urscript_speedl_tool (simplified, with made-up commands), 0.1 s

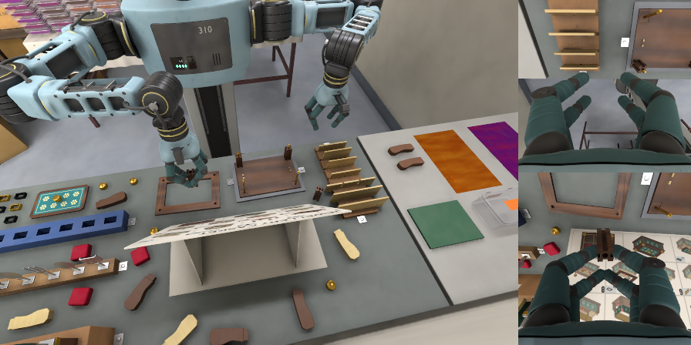R -172 503 332, 4 98 -19, 97 0 24, 12, tips 19 -13 130, 19 14 131, -19 4 127, -19 -5 127. L 190 511 541, 0 100 0, -98 0 -18, 39, tips 19 28 131, 19 -28 131, -19 -28 131, -19 28 131. Base. Camera 691, 0 82 57, 100 1 0

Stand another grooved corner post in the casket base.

right: speedl(in_tool([0.030, 0.268, -0.015, 0.02, 0.01, 0.08]), a=5)
right: rq_move(255)
right: set_thumb([0.000, 0.000, 0.000])
right: set_index([0.000, 0.000, 0.000])
right: set_middle([0.000, 0.000, 0.000])
right: set_ring([0.000, 0.000, 0.000])
left: speedl(in_tool([0.000, 0.000, 0.000, 0.00, 0.00, 0.00]), a=5)
left: rq_move(165)
left: set_thumb([0.000, 0.000, 0.000])
left: set_index([0.000, 0.000, 0.000])
left: set_middle([0.000, 0.000, 0.000])
left: set_ring([0.000, 0.000, 0.000])
set_base([0.000, 0.000, 0.00])
